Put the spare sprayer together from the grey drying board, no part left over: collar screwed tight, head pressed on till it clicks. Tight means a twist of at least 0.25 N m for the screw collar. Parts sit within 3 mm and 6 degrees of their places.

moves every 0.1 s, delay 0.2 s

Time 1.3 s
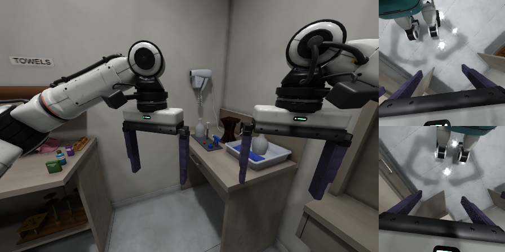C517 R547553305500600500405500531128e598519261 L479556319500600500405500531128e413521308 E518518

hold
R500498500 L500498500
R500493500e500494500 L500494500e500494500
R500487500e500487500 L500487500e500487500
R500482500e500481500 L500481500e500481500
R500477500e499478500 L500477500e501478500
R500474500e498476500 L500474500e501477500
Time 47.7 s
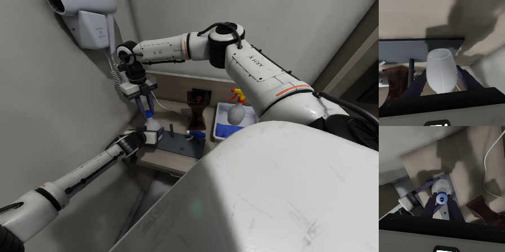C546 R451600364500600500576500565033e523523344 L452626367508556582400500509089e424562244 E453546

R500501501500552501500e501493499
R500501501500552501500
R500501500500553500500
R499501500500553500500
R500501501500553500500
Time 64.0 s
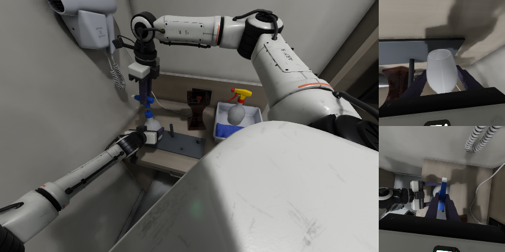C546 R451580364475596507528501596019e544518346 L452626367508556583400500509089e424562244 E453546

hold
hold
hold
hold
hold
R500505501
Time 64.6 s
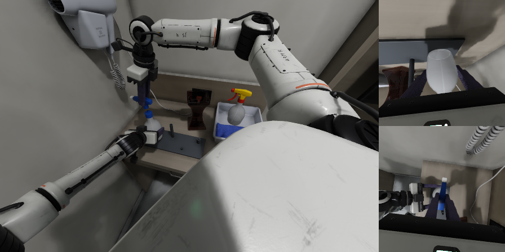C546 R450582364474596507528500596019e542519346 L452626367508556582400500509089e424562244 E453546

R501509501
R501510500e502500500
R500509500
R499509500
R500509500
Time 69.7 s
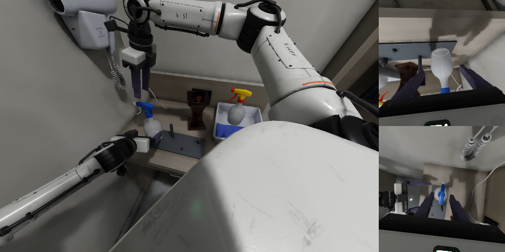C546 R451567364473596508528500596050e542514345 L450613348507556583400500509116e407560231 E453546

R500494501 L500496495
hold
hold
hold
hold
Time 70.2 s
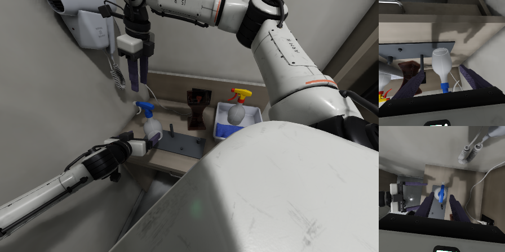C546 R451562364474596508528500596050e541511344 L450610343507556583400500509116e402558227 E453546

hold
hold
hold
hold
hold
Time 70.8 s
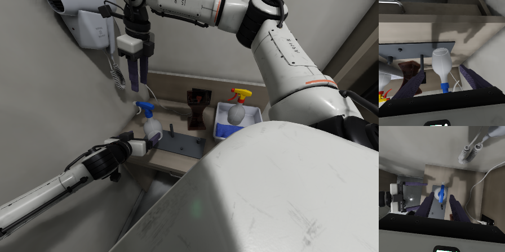C546 R451562364474596508528500596050e541511344 L450610343507556583400500509116e402558227 E453546

done
